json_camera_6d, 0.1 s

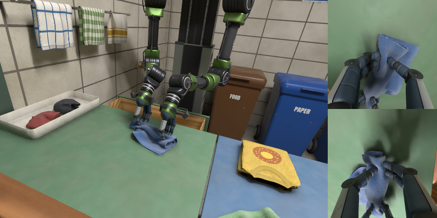R -107 60 887, -15 94 31, 50 -19 84, 12, tips 0 -19 146, 12 9 147, -12 12 147. L 6 114 797, -14 94 33, -46 23 -86, 16, tips 0 19 146, 12 -14 147, -12 -16 147. Base. Camera 1273, 8 -90 -43
{"right": {"position": [-0.107, 0.060, 0.887], "rotation": [-0.852, -0.284, 0.439, 0.500, -0.194, 0.844], "gripper": 0.012, "thumb": [0.000, -0.019, 0.146], "index": [0.012, 0.009, 0.147], "middle": [-0.012, 0.012, 0.147]}, "left": {"position": [0.006, 0.114, 0.797], "rotation": [0.879, 0.266, -0.395, -0.457, 0.233, -0.858], "gripper": 0.016, "thumb": [0.000, 0.019, 0.146], "index": [0.012, -0.014, 0.147], "middle": [-0.012, -0.016, 0.147]}, "base": [0.000, 0.000, 0.000]}

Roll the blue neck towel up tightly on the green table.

{"right": {"position": [-0.108, 0.061, 0.887], "rotation": [-0.852, -0.285, 0.439, 0.501, -0.200, 0.842], "gripper": 0.000, "thumb": [0.000, -0.018, 0.146], "index": [0.012, 0.002, 0.146], "middle": [-0.012, 0.006, 0.146]}, "left": {"position": [0.006, 0.115, 0.796], "rotation": [0.880, 0.265, -0.395, -0.457, 0.239, -0.857], "gripper": 0.000, "thumb": [0.000, 0.018, 0.145], "index": [0.012, -0.007, 0.146], "middle": [-0.012, -0.009, 0.146]}, "base": [0.000, 0.000, 0.000]}
